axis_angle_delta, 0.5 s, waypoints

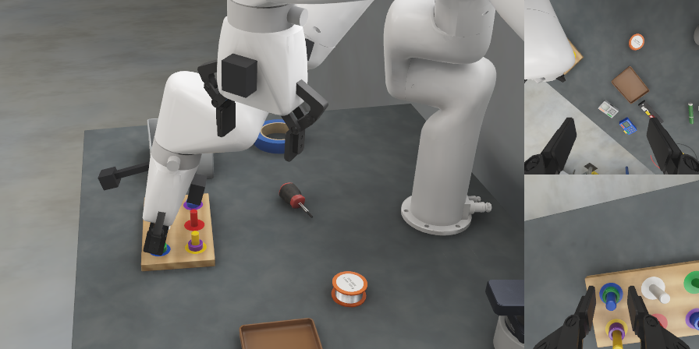R 551 -208 51, 26 -1 -97, -3 -100 0, 43. L 386 -42 321, 1 -6 -100, -84 53 -4, 89. Camera 389 684 711, -1 -85 -52, -100 1 1

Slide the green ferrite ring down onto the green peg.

right position: 0.0 0.0 -0.6; gripper: 1.6
left position: 0.0 0.0 0.0
